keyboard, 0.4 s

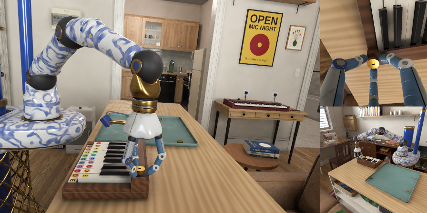R -27 268 479, 0 100 -1, 54 0 84, 31, tips 0 -24 146, 21 12 146, -20 12 147. Base. Camera 1209, 2 22 98, 100 -8 0

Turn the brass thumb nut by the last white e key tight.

> d1 q46 j1
